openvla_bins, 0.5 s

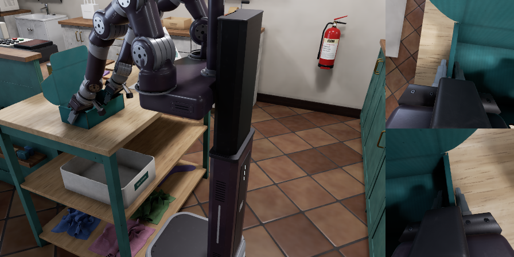R -404 -137 1434, -46 56 69, 43 -54 72, 29. L -504 -39 1249, -56 63 54, 46 -32 83, 19. Base. Camera 602, 0 -87 -49

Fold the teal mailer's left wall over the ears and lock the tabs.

128 128 128 128 128 128 78 128 133 131 129 128 129 46 128 128 128
